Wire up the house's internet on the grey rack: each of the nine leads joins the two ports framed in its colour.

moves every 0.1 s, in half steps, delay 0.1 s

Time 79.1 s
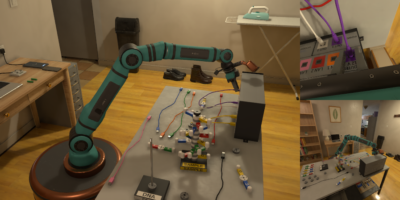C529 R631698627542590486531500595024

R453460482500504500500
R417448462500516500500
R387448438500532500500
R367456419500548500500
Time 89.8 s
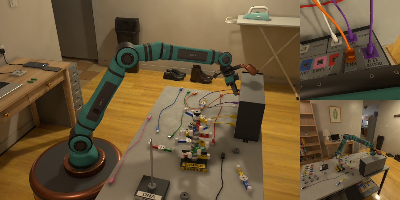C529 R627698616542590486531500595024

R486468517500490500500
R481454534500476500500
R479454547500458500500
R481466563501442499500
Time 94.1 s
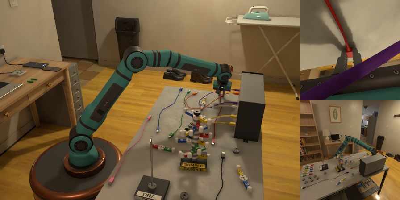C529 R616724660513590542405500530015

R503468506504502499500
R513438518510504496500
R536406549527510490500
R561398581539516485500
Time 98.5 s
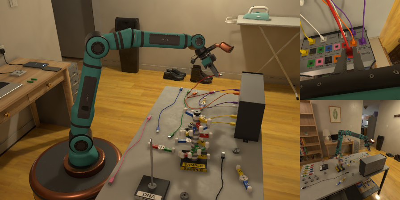C529 R599672620555582485527500596015

R580618435505506521500
R570606451506504520500
R557586467506504514500
R541548478503502508500
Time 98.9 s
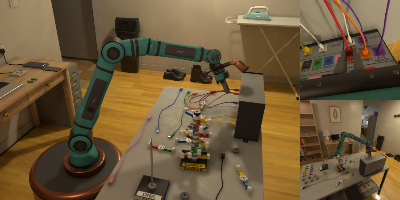C529 R613693609544589486531500595015

R527518490
R514498494
hold
hold
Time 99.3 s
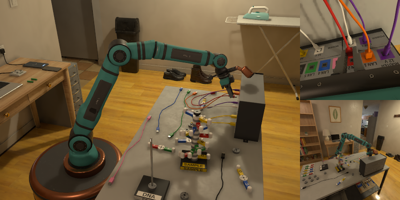C529 R618698607541590486531500595015

hold
R503498497
R510498496
R514498494
R514498494
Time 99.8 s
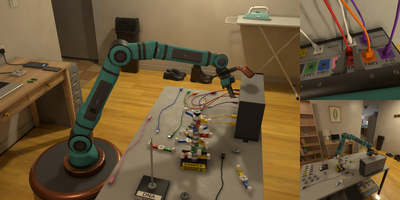C529 R619698607541590486531500595015

R513496493
R513496493
R515496493
R518496493
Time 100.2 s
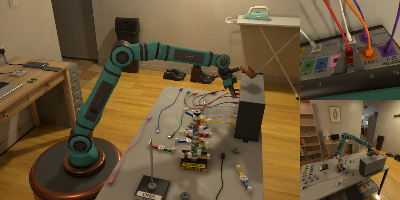C529 R622698606541590486531500595015

R518496493
R518496493
R514496494
R511498494
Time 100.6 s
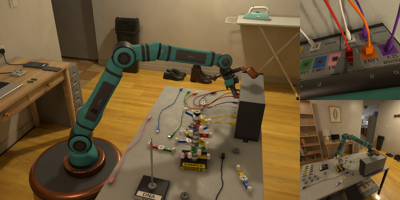C529 R623698606540591487531501595015

R503498497
R494498500
hold
hold
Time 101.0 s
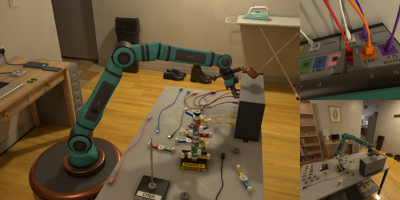C529 R623698606541590487531500595015

hold
R496496499500502500510
R496496499500502500509
hold
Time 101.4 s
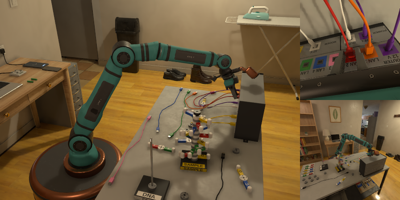C529 R623698605541590487531500595025

R486486509
R471472522
R446464550499496499500
R425468580500492497500
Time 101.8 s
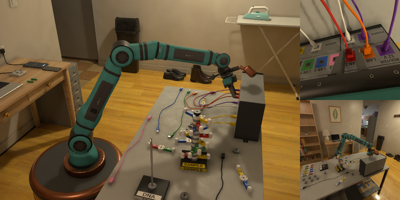C529 R620696608541590486531500595024

R415480607500482494500
R417494626498470493500
R428508634498460490500
R438518641498456490500
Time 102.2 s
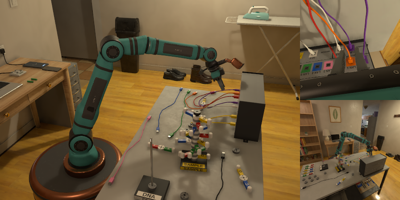C529 R607693627546588491519500598024

R455528644501456490500
R470538646501456490500
R491554642504456490500
R508568630504458490500
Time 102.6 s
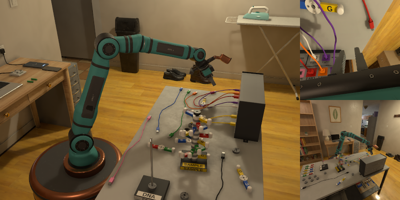C529 R599698652552585503493501600024

R517572597504468493500
R518568559
R510546527501492499500
hold
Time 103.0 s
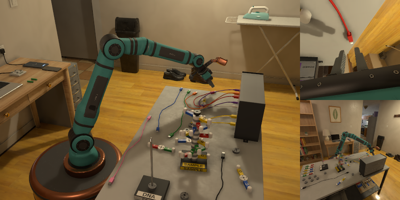C529 R602711669554583513475500597024

hold
hold
R501516499
R504534501501500499500
R506546503501498499500
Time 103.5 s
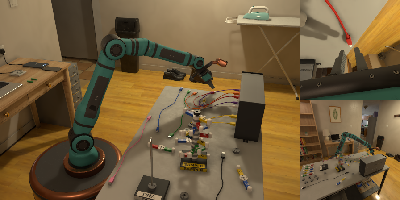C529 R602713669554583514474500597024

R506542503
R501534501
R500524500
R499512499
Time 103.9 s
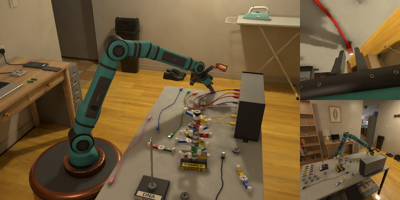C529 R604722670554583515474500596024

R499502499
hold
R497496500500500500476
hold
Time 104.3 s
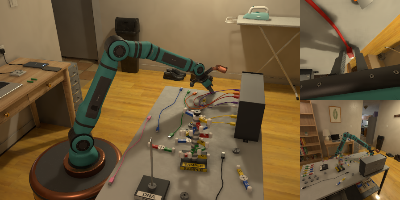C529 R604724670554583515474500596024

hold
R499496499
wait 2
R493468496
R483438492501504501500
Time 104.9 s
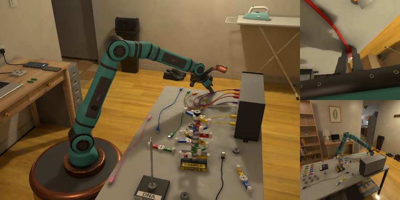C529 R604723670554583515474500596012

R460396484500512503500
R437376473499520507500
R417366462496524507500
R407366452496524507500
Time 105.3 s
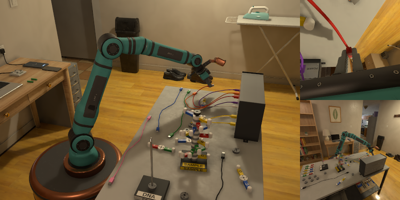C529 R596707667553584511481499598012

R407374443493524504500
R414382436485524504500
R434402430466522503500
R455422431448518502500
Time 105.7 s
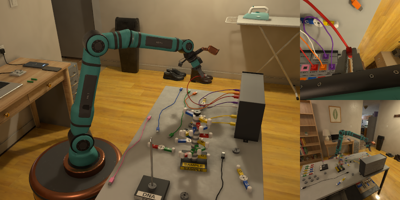C529 R581685657551586499496504600012

R481440431435516501500
R500448434431516502500
R520456430429516504500
R537466433429516504500
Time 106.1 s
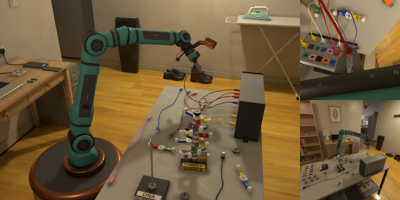C529 R578674645549579463505540592012

R554476433428514505500
R568484435429514507500
R581492437429512510500
R588500441429512510500
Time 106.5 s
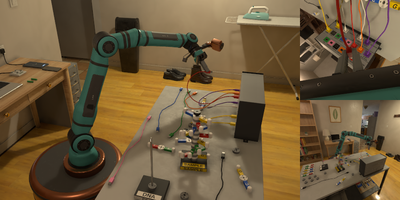C529 R587670633541558430510574567012

R594510446428510511500
R595516450429510512500
R595524453431510514500
R591532458434508514500
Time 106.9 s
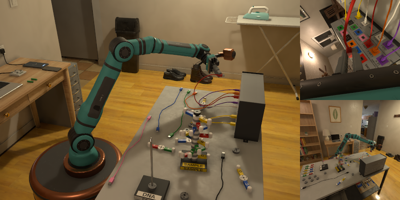C529 R604672624533527409507595531012

R583544466448506514500
R573552473465506510500
R555538481
R535520487493502502500
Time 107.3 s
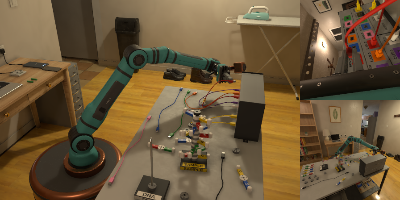C529 R618679618527502404500600502012

R517502491
hold
R501498499
hold
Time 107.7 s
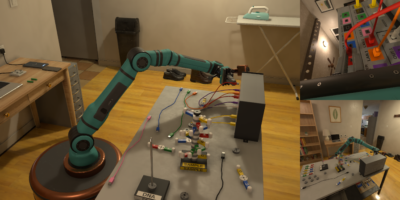C529 R622681617527500404500600500012

hold
R500498500
R503496500500502500500
R504496499
R506496497
hold
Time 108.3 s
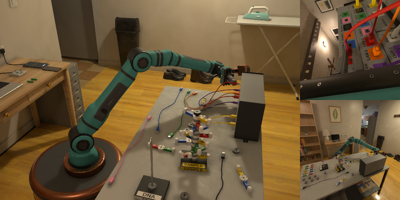C529 R623681617526500404500600500012

hold
hold
R499496499
R501496499
R503496497
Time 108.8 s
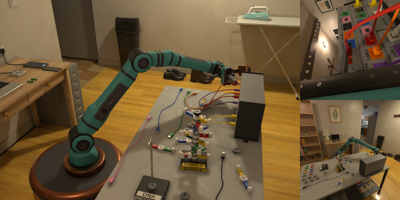C529 R623681617526500403500600500012

R507498496
R508496494
R514496494
R517498494
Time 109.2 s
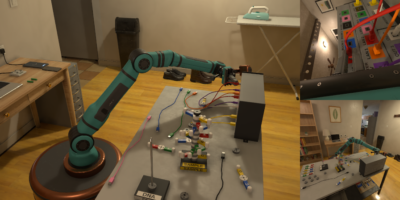C529 R625681616526500403500600500012

R517498494
R518498493
R521498493
hold
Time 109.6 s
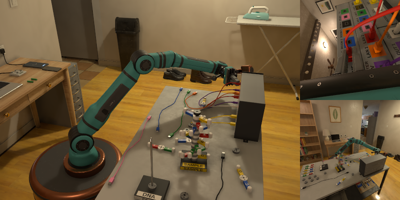C529 R627681616525500403500600500012

hold
hold
R504496499
R497496500
R496496501
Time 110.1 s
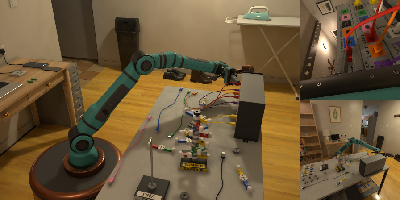C529 R627681616524500403500600500012

hold
R497496500
hold
hold
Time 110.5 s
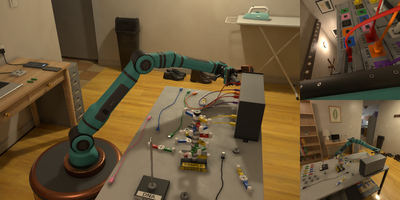C529 R627681616525500403500600500012

R497496500500498500512
hold
hold
hold
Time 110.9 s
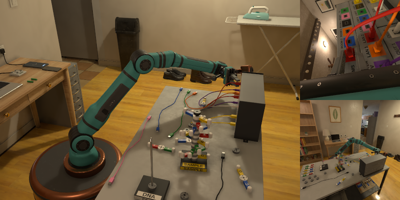C529 R627681616526500403500600500024

R489492509503500500500
R472484526503498500500
R453472546511490497500
R437460562523478494500
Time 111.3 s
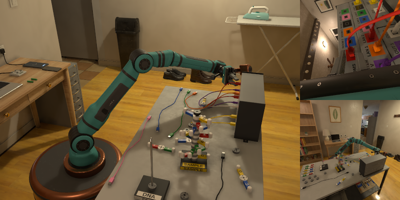C529 R624680619527501404500600501024

R429454568535468492500
R427458569544462492500
R430466566548460496500
R432474565550458501500
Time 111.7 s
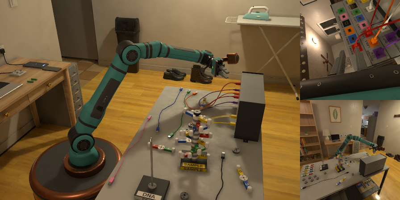C529 R613673631545518413502598521024

R430480566548458505500
R426488570548458508500
R423496570548458511500
R422504572548456513500
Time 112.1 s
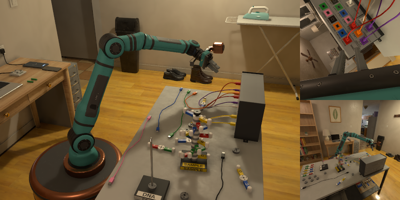C529 R600670643564542435491588547024

R420514570547456518500
R420524570544456521500
R420534570543456525500
R419540569540456528500
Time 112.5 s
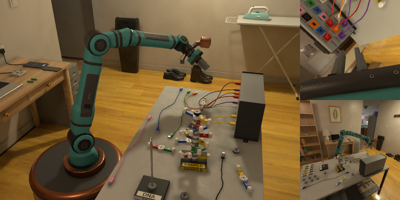C529 R587673656571562468468570564024

R420548568539456532500
R422554563537456533500
R426560559533456535500
R427564555530456538500
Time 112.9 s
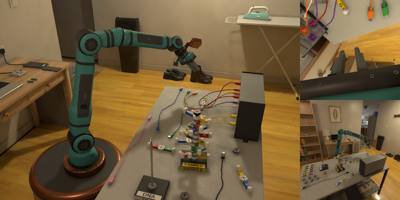C529 R573682668562578502440547565024

R429570553527454541500
R431576551526454542500
R434584548523456542500
R434594545519458541500
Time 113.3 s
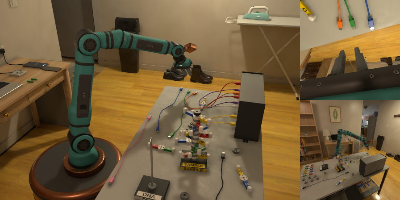C529 R561695677539588529416520551024

R444592538515466534500
R459584525509478522500
R478560512
R489532503501496504500
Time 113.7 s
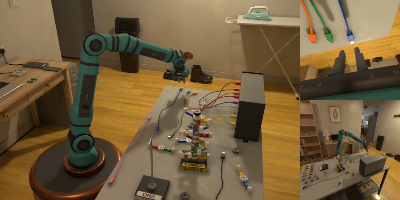C529 R552711684517590541406501535024

hold
hold
hold
R499516501500498500500
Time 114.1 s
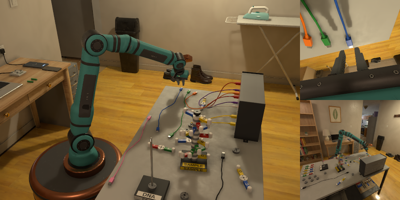C529 R551714684515590542406500534024

R499534504
R500546506499498501500
R500542506
R497532503
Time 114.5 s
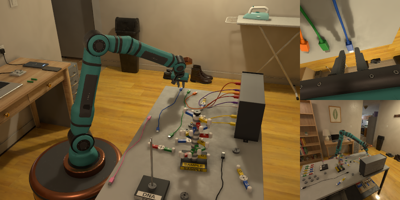C529 R551719685514590541406500533024

R499524501500498500500
R497512500
R499504499
hold
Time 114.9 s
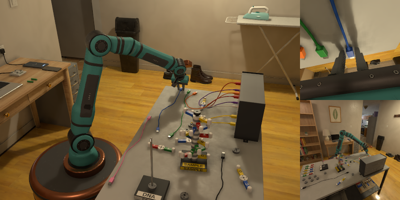C529 R551724685514590541405500532024

hold
R499496499500500500476
hold
hold
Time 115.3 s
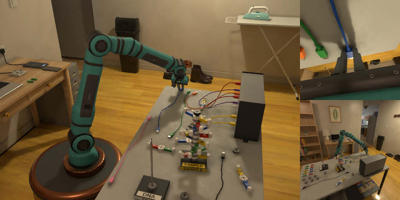C529 R551724685514590541405499532015

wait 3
R496470493500504500500
R495442482500510500500
R492408453501526499500
R489394422499540499500
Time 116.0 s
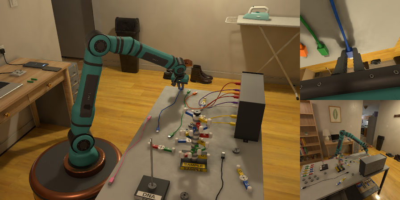C529 R551720684514590541406499534015

R488392391499550499500
R491400374499554499500
R501414361499556499500
R511422357497556500500
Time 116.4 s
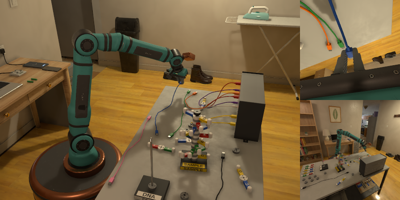C529 R550703668525590536419499558015

R526428355497558500500
R545434356497560500500
R567442370497562500500
R586450386497564500500
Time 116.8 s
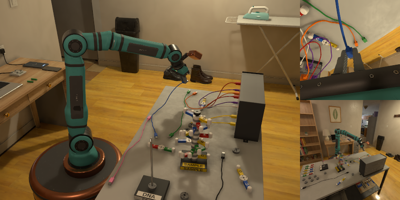C529 R554690643535590525444499583015

R596460407497566503500
R599470424497568503500
R601476436497568503500
R602484443497568503500
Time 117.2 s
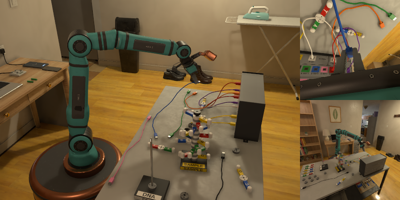C529 R569682625540591509480499598015

R607492442499568504500
R609500436499566504500
R612514422499556504500
R608530406499544501500
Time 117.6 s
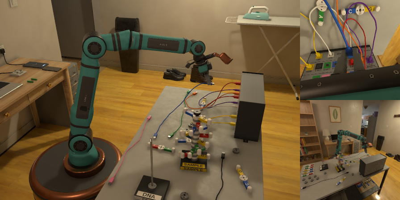C529 R588680614538592492522499598015

R589552388497522497500
R565566382497502492500
R545572399496486490500
R537568427497482489500
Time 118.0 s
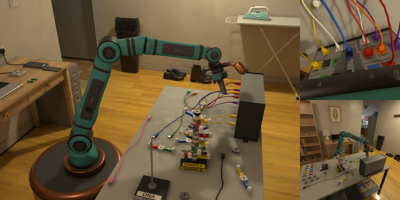C529 R605688597536592485539500592015

R532546461497486492500
R527522481
R514502491
hold
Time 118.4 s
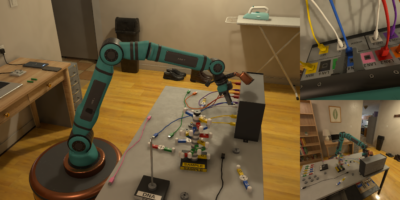C529 R611698587542590487531500595015

hold
hold
hold
R503496497
R507496496
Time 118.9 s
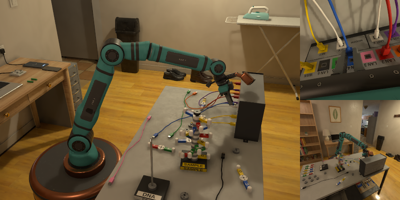C529 R612698586542590486531500595015

R511496494
R514496494
R514496494
R514498494
